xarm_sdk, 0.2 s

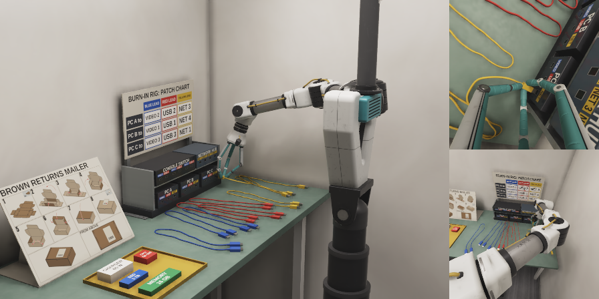R 713 -465 58, 26 22 -94, 96 1 26, 9, tips 0 -10 198, 15 3 202, -7 2 200. Base. Camera -510 1583 781, 50 -83 -25, -86 -51 0
arm.set_servo_cartesian([713.2, -464.5, 57.9, 164.3, -11.9, 94.0])
arm.set_gripper_position(43)
arm.move_thumb(0.0, -10.4, 197.8)
arm.move_index(14.8, 2.9, 201.8)
arm.move_middle(-6.6, 2.3, 199.6)
base.move(0.0, 0.0, 0.0)

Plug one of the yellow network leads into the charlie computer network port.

arm.set_servo_cartesian([719.0, -464.7, 57.8, 164.1, -12.1, 93.7])
arm.set_gripper_position(0)
arm.move_thumb(0.0, -1.8, 194.7)
arm.move_index(-8.2, -7.8, 192.5)
arm.move_middle(12.4, -2.9, 192.0)
base.move(0.0, -0.2, 0.0)
